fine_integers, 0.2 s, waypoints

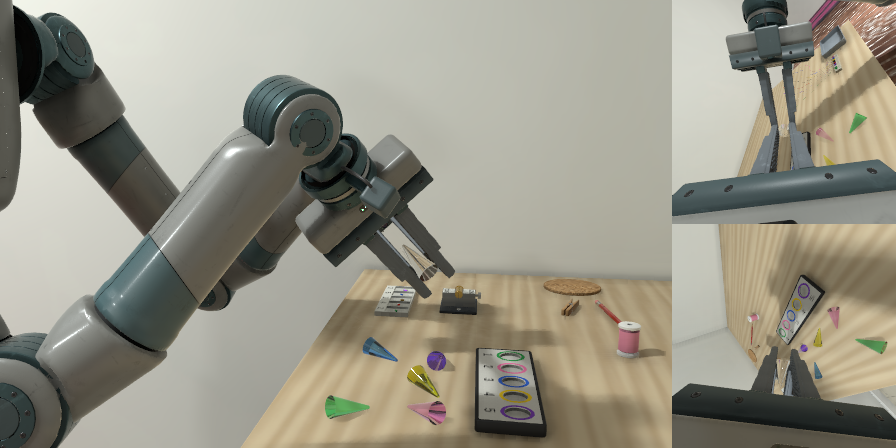R 676 120 149, 38 64 -67, -70 -27 -66, 23. L 657 138 161, 62 -70 -36, -69 -28 -67, 19. Camera 791 -621 336, -28 94 -17, 96 29 -1
67629,11983,14932,-20124,11195,-315,2332,65719,13838,16143,17504,-18703,17657,1883

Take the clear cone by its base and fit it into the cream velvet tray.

67670,12001,14947,-20090,11225,-322,0,65666,13838,16109,17500,-18700,17653,12
